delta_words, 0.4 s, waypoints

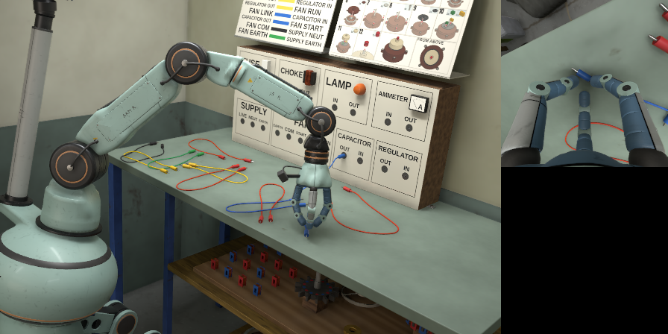R 188 596 1297, -2 98 -19, 11 19 97, 20, tips 0 -18 147, 16 9 147, -15 9 146. Base. Camera 630, 2 34 94, 100 -7 0

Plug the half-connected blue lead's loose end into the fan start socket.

R left 6 down 14 near 4 tipaway 0t500500500i500500500m500500501 B500500500
